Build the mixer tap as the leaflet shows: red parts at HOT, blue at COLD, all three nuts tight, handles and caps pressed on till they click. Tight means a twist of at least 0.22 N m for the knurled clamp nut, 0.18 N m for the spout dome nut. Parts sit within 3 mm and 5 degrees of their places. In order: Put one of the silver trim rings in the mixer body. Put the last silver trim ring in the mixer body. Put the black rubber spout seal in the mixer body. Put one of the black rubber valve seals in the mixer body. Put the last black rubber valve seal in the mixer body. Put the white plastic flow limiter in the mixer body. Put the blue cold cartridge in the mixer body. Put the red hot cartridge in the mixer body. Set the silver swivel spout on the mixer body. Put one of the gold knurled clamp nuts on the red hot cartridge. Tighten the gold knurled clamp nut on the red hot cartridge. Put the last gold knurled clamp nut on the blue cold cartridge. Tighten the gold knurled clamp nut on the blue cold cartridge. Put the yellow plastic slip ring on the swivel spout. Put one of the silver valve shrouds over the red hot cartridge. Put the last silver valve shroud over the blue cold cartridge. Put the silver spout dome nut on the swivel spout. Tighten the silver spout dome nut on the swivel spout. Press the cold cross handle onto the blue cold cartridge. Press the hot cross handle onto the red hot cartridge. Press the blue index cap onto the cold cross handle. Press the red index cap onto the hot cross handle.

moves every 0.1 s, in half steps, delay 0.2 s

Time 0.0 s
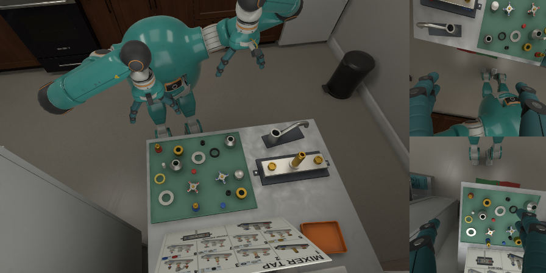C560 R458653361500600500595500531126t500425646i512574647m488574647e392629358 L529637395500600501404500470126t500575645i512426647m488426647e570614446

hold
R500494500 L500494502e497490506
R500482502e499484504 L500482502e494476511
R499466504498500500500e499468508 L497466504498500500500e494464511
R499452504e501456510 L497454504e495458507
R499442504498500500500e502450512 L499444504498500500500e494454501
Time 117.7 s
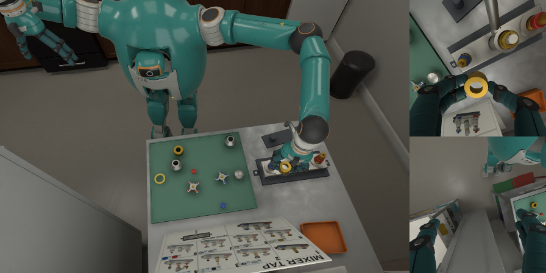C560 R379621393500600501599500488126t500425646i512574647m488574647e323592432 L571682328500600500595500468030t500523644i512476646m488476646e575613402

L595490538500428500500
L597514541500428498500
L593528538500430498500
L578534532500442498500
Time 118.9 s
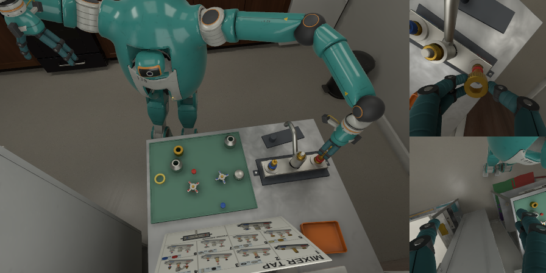C560 R379621393500600501599500488126t500425646i512574647m488574647e323592432 L609683344501600501577499564030t500523644i512476646m488476646e580614412

L500524502498440502500e500496500
L498530500500440502500
L498530500500442500500t500471487
L500526502500446500500
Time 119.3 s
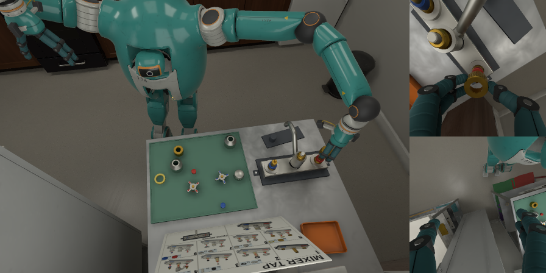C560 R379621393500600501599500488126t500425646i512574647m488574647e323592432 L609687345501600498547501588030t500523644i512476646m488476646e581614414

L500522502500454500500
L500512500500474500500
L500504500500490500500
L500500500
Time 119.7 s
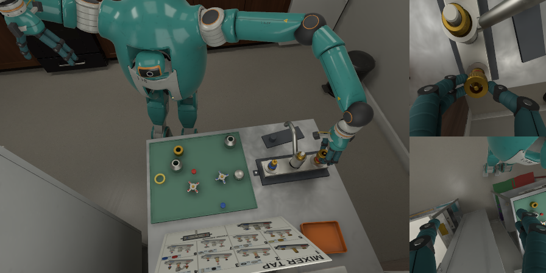C560 R379621393500600501599500488126t500425646i512574647m488574647e323592432 L609693345503600498510501600030t500523644i512476646m488476646e581615413

hold
hold
L500504500
L500508500
L500510500
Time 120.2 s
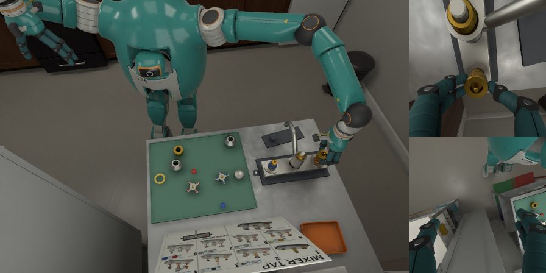C560 R379621393500600501599500488126t500425646i512574647m488574647e323592432 L609693345503600498505501600030t500523644i512476646m488476646e581615413

L500510500
L498510500
L498510500
L500510500
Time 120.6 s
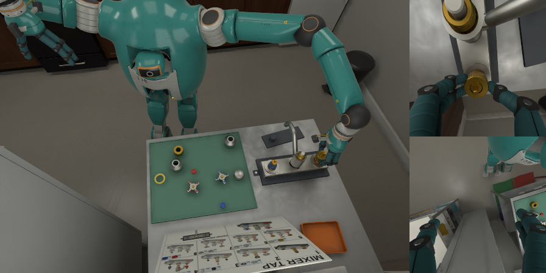C560 R379621393500600501599500488126t500425646i512574647m488574647e323592432 L609695345503600498505501600030t500523644i512476646m488476646e581615412

L500510500
L500508500
L500508500
hold
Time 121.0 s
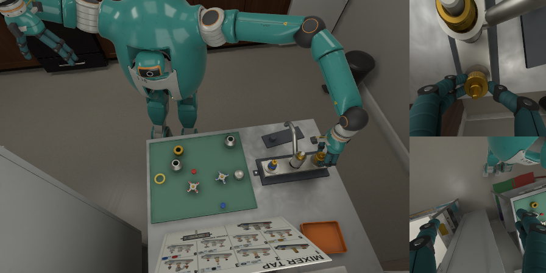C560 R379621393500600501599500488126t500425646i512574647m488574647e323592432 L609698345503600499505501600030t500523644i512476646m488476646e581616412

hold
L500502500500524500500
L500502500500550500500
L500502500500580500500
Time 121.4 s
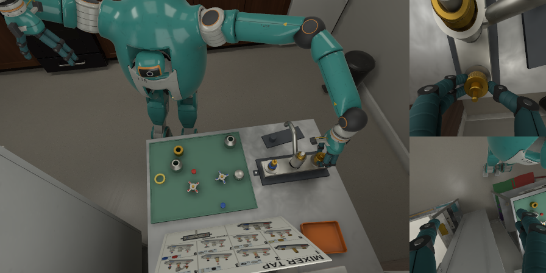C560 R379621393500600501599500488126t500425646i512574647m488574647e323592432 L609699345503600498505501600030t500523644i512476646m488476646e581616411

L500502498500600500500
L500502498502610500500
L500500498502614500500
L500502498500614500500
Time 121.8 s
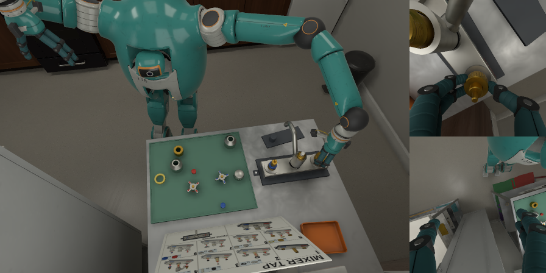C560 R379621393500600501599500488126t500425646i512574647m488574647e323592432 L609699345501600498556501583030t500523644i512476646m488476646e581617411

L500502498500614500500
L498500498500614500500e496504485
L498500498502614500500
L498500498500614500500
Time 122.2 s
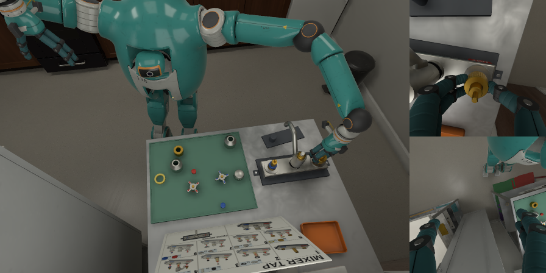C560 R379621393500600501599500488126t500425646i512574647m488574647e323592432 L609699344498600499599502514030t500523644i512476646m488476646e581619410

L498502498500612498500
L498500498500614498500
L498500500500614500500
L498502500502614500500
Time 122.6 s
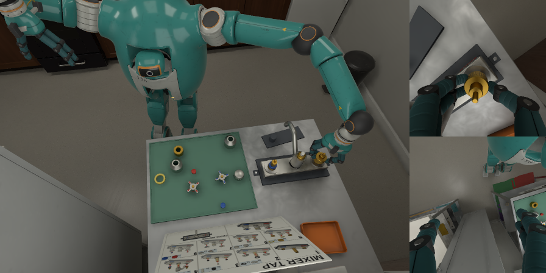C560 R379621393500600501599500488126t500425646i512574647m488574647e323592433 L609699344498600502576503435030t500523645i512476646m488476646e580620408

L498500500502614500500
L498500500500614500500
L498500500500614500500e500494502
L498500502500614500500
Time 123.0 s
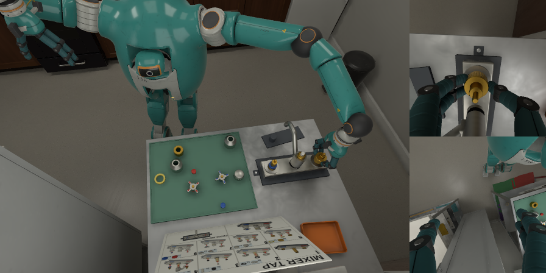C560 R379621393500600501599500488126t500425646i512574647m488574647e323592433 L609699344499600505503505400030t500523645i512476646m488476646e579622407

L498500502500614500500m500525490
L498500502500612500500
L500500502500612500500
L500500502500612500500
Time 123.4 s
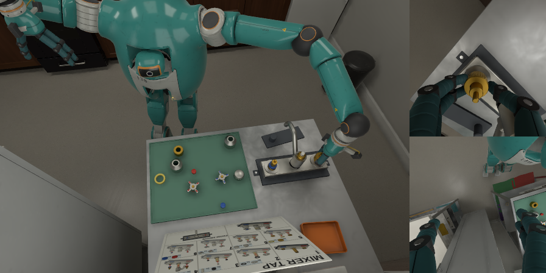C560 R379621393500600501599500488126t500425646i512574647m488574647e323592432 L608699344502600504427504432030t500523644i512476646m488476646e580621408

L500502502500614498500
L500502502500614498500
L500500502502614500500
L500500500502612500500e501496504
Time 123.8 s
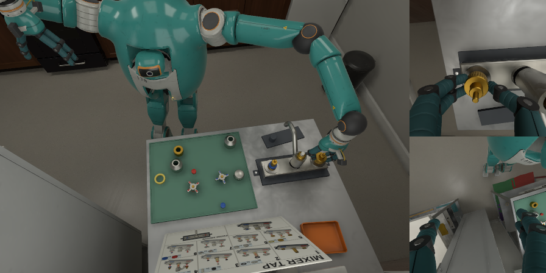C560 R379621393500600501599500488126t500425646i512574647m488574647e323592432 L608699344504600502400504508030t500523644i512476646m488476646e581621410

L500500500500604500500
L500500500500566500500
L500500500500526500500
hold
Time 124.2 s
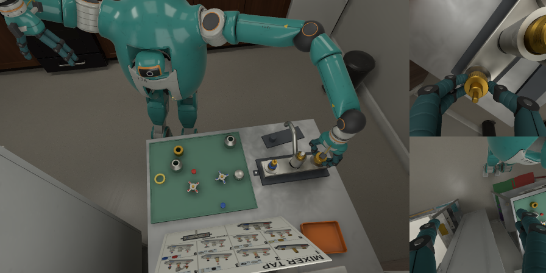C560 R379621393500600501599500488126t500425646i512574647m488574647e323592432 L608699345504600501431503572030t500523645i512476646m488476646e582620412

hold
L498502498500498500500t500478492i500519494m500519493
L498502498500496500500t500492498i500507498m500507498
L498500498500490500500t500501500i500499500m500499500
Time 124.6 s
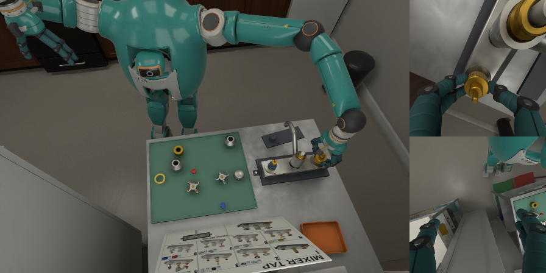C560 R379621393500600501599500488126t500425646i512574647m488574647e323592432 L609699345504600500447502585030t500523645i512476646m488476646e582620412

L498502500500478500500t500502500i500498500m500498500
L500502498500442502500t500503500i500497500m500497500
L500500498499406504500i500497500
L500500498499388504500
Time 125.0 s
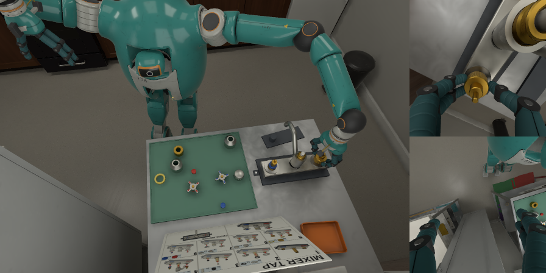C560 R379621393500600501599500488126t500425646i512574647m488574647e323592432 L608699344504600500440502580034t500525645i512474646m488474646e582620412

L502500500499384504500t500501500
L502500500500382502500t500502500e495492493
L502500500500382500500
L500498498498384500500m500499500
